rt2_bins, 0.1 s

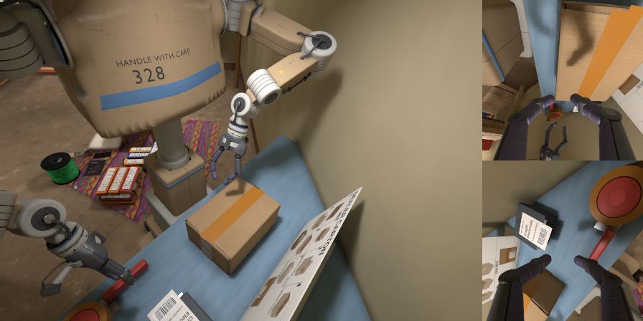R 306 -337 160, 38 18 -91, -82 -39 -42, 36, tips 0 -26 146, 0 26 147. L 265 16 214, 10 -49 -87, 98 19 0, 24, tips 0 20 146, 0 -20 147. Base. Camera 601 -288 741, -46 54 -70, 71 70 7

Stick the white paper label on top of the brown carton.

0 128 129 127 130 123 128 197 128 132 127 128 121 126 128 128 128 128 128 128 207 128 128 128 128 128 128 128 128 128
